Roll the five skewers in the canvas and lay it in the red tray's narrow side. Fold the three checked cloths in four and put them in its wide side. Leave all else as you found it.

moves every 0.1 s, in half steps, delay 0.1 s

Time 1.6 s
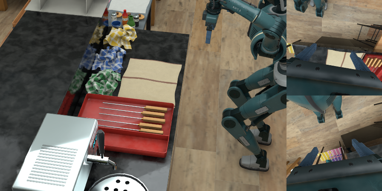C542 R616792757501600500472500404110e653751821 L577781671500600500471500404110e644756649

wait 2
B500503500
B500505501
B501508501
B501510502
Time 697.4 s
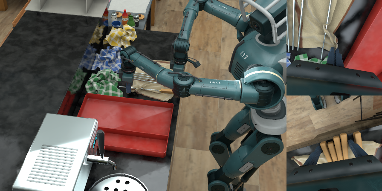C542 R542836647500600500478500403086e566760716 L483833626500600500492500400002e539777577

hold
R500500500500500500495
hold
R500500500500500500495
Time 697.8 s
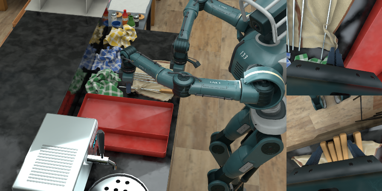C542 R542836647500600500477500403081e566760716 L483833626500600500492500400002e539777577

hold
R500500500500500500496
hold
R500500500500500500495
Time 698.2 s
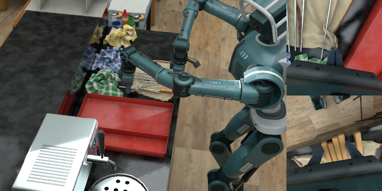C542 R542836647500600500477500403072e566760716 L483833626500600500492500400002e539777577

hold
R500500500500500500492
hold
hold
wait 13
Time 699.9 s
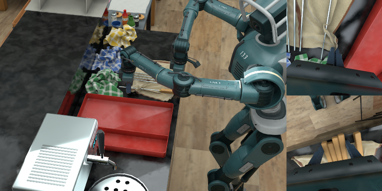C542 R542836647500600500478500403069e566760716 L483833626500600500492500400002e539777577

hold
hold
hold
hold
hold
hold
hold
hold
hold
hold
hold
hold
hold
hold
hold
hold
hold
hold
hold
hold
hold
hold
hold
hold
hold
hold
hold
hold
hold
hold
hold
hold
hold
hold
R500500500500500500460
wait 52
R500498500
R500494500
R500492500
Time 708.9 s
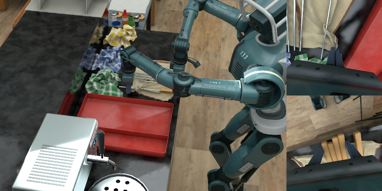C542 R543836647500600500478500403069e566760716 L483833626500600500492500400002e539777577

R499492502
R499494502500496500500
R499496502500494500500
R499498504500494500500
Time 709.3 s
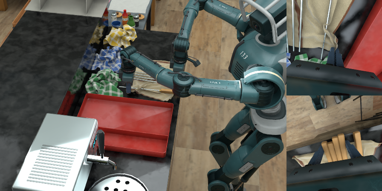C542 R542835647500600500479500402069e566760716 L483833626500600500492500400002e539777577

R498500506500494500500
R500500507500494500500
R500498507499494502500
R498498506501494503500
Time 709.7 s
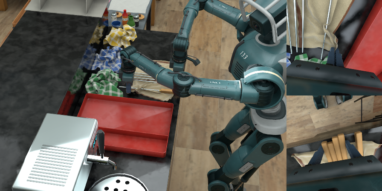C542 R542835649501600500483500401069e567760717 L483833626500600500492500400002e539777577

R498500503502494501500
R499502502
R500504500
R500504500
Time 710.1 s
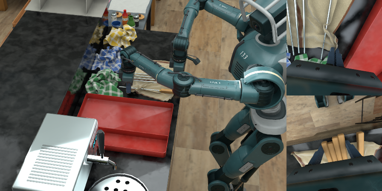C542 R542835650500600500487500401069e567760718 L483833626500600500492500400002e539777577

R500504500e499496497
Re502494501
R500500500
hold
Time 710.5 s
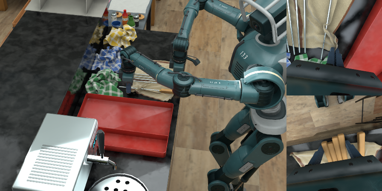C542 R542836650500600500487500401069e567760718 L483833626500600500492500400002e539778577

hold
hold
hold
hold
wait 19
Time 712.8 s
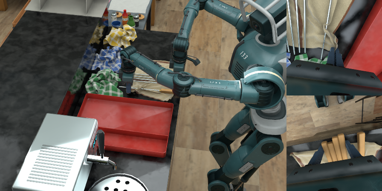C542 R542836650500600500487500401069e567760718 L483833626500600500492500400002e539778577

hold
hold
hold
hold
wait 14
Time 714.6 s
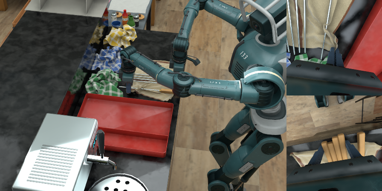C542 R542836650500600500487500401069e567760718 L483833626500600500492500400002e539778577

hold
hold
hold
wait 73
R500500500500500500511
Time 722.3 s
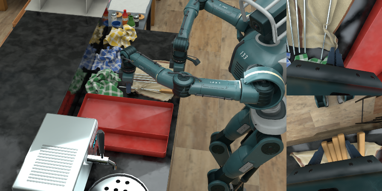C542 R542836650500600500487500401069e567760718 L483833626500600500492500400002e539778577

hold
hold
hold
hold
R500496500
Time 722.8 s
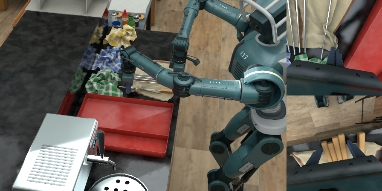C542 R542836650500600500487500401080e567760718 L483833626500600500492500400002e539778577

R500490500
R500484500
R500478500
R500476500
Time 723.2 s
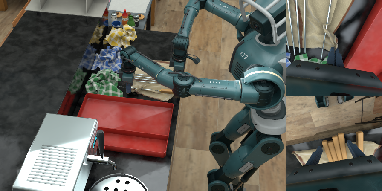C542 R542833650500600500487500401080e568759718 L483833626500600500492500400002e539778577

R500478500500500500487
R496484502
R492492504500500500476
R482496509
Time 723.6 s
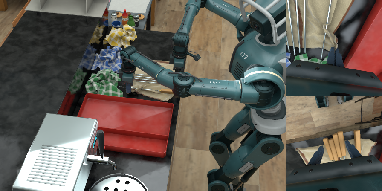C542 R541829650500600500487500401065e568757718 L483833626500600500492500400002e539778577

R471496514500500500482
R464498517
R462498517500500500484
R462498517e498500496
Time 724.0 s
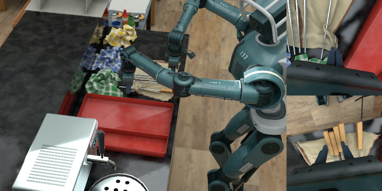C542 R535828653500600500487500401039e568758719 L483833626500600500492500400002e539778577

R462498517500500500491e498498496
R463500516
R467504514500500500494
R466504511
